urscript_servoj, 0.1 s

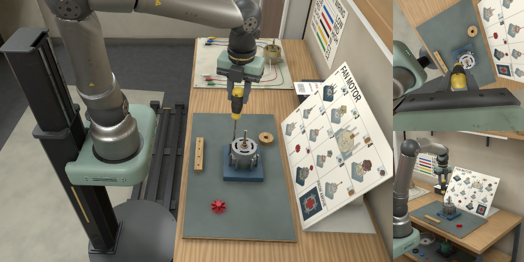R joints -86 -17 -76 114 -17 70 -54, 412 -16 257, 1 1 -100, 94 -34 1, 31. Torso joints 470. Base. Camera 342 -717 802, -5 72 -69, 100 5 -2
servoj([-1.4972, -0.2955, -1.3309, 1.9981, -0.3005, 1.2201, -0.9421])
rq_move(183)
set_torso([0.470])
set_base([0.000, 0.000, 0.0000])

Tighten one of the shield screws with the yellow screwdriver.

servoj([-1.3949, -0.1712, -1.3199, 1.9988, -0.1788, 1.1925, -0.6144])
rq_move(205)
set_base([0.000, 0.000, 0.0002])
